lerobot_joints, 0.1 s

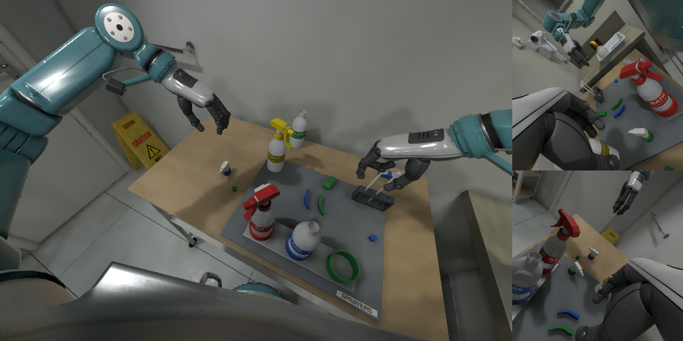R joints 67 63 -47 126 96 -75 -9, 387 -194 1096, -1 0 -100, 39 92 0, 24, tips 15 19 124, 15 72 126, 6 43 74. L joints 79 55 -56 99 114 -80 -50, 454 201 1123, 7 -11 -99, 5 99 -10, 38, tips 16 -21 124, 21 -73 125, 4 -73 125. Torso joints 348. Base. Camera 128 15 1397, 61 12 -78, 20 -98 0
{"right_j1.pos": 67.5, "right_j2.pos": 63.4, "right_j3.pos": -47.3, "right_j4.pos": 125.6, "right_j5.pos": 96.2, "right_j6.pos": -74.7, "right_j7.pos": -9.1, "right_grip.pos": 25, "right_thumb_x.pos": 15.3, "right_thumb_y.pos": 19.0, "right_thumb_z.pos": 124.4, "right_index_x.pos": 15.2, "right_index_y.pos": 72.2, "right_index_z.pos": 125.5, "right_middle_x.pos": 6.2, "right_middle_y.pos": 43.2, "right_middle_z.pos": 74.2, "left_j1.pos": 79.1, "left_j2.pos": 54.7, "left_j3.pos": -56.0, "left_j4.pos": 99.5, "left_j5.pos": 114.0, "left_j6.pos": -80.4, "left_j7.pos": -49.8, "left_grip.pos": 39, "left_thumb_x.pos": 15.6, "left_thumb_y.pos": -20.5, "left_thumb_z.pos": 124.3, "left_index_x.pos": 21.2, "left_index_y.pos": -73.5, "left_index_z.pos": 125.2, "left_middle_x.pos": 3.9, "left_middle_y.pos": -73.0, "left_middle_z.pos": 125.1, "t1.pos": 347.8, "forward.pos": 0.0, "left.pos": 0.0, "turn_left.pos": 0.0}

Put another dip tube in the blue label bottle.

{"right_j1.pos": 66.8, "right_j2.pos": 66.4, "right_j3.pos": -46.8, "right_j4.pos": 122.8, "right_j5.pos": 92.5, "right_j6.pos": -73.3, "right_j7.pos": -5.1, "right_grip.pos": 25, "right_thumb_x.pos": 15.3, "right_thumb_y.pos": 21.0, "right_thumb_z.pos": 124.4, "right_index_x.pos": 15.3, "right_index_y.pos": 73.0, "right_index_z.pos": 124.7, "right_middle_x.pos": 6.2, "right_middle_y.pos": 44.2, "right_middle_z.pos": 74.4, "left_j1.pos": 79.1, "left_j2.pos": 54.7, "left_j3.pos": -56.1, "left_j4.pos": 99.5, "left_j5.pos": 114.0, "left_j6.pos": -80.4, "left_j7.pos": -49.7, "left_grip.pos": 39, "left_thumb_x.pos": 15.5, "left_thumb_y.pos": -20.5, "left_thumb_z.pos": 124.3, "left_index_x.pos": 20.5, "left_index_y.pos": -73.9, "left_index_z.pos": 124.9, "left_middle_x.pos": 3.9, "left_middle_y.pos": -72.5, "left_middle_z.pos": 125.1, "t1.pos": 347.8, "forward.pos": 0.0, "left.pos": 0.0, "turn_left.pos": 0.0}
